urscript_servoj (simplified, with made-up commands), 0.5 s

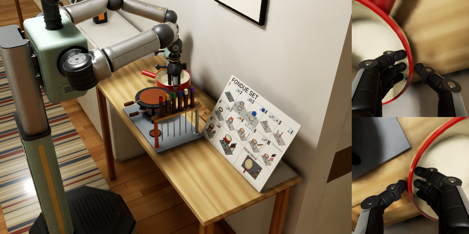R joints 100 -2 -118 68 -67 20 95, 591 18 66, 0 0 -100, 40 92 0, 11, tips 0 -15 145, 23 16 147, 0 13 147, -23 18 146. L joints 99 16 -121 60 -69 21 23, 663 184 64, -1 1 -100, 39 92 0, 13, tips 0 16 144, 23 -15 147, 0 -14 146, -23 -18 147. Torso joints 721. Base. Camera -234 -1506 1135, 39 71 -59, 88 -48 -1
right: servoj([1.7512, -0.0323, -2.0666, 1.1836, -1.1612, 0.3487, 1.6510])
right: rq_move(233)
right: set_thumb([0.000, -0.015, 0.145])
right: set_index([0.023, 0.016, 0.147])
right: set_middle([0.000, 0.013, 0.147])
right: set_ring([-0.023, 0.018, 0.146])
left: servoj([1.7238, 0.2746, -2.1122, 1.0484, -1.2062, 0.3686, 0.3979])
left: rq_move(229)
left: set_thumb([0.000, 0.016, 0.144])
left: set_index([0.023, -0.015, 0.147])
left: set_middle([0.000, -0.014, 0.146])
left: set_ring([-0.023, -0.018, 0.147])
set_torso([0.721])
set_base([0.000, 0.000, 0.0000])

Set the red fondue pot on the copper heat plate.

right: rq_move(252)
right: set_thumb([0.000, -0.006, 0.145])
right: set_index([0.023, 0.017, 0.147])
right: set_middle([0.000, 0.013, 0.146])
left: servoj([1.7235, 0.2746, -2.1127, 1.0470, -1.2065, 0.3688, 0.3974])
left: rq_move(249)
left: set_thumb([0.000, 0.009, 0.146])
left: set_index([0.023, -0.016, 0.147])
left: set_middle([0.000, -0.013, 0.147])
left: set_ring([-0.023, -0.019, 0.147])
set_base([0.000, 0.000, 0.0001])
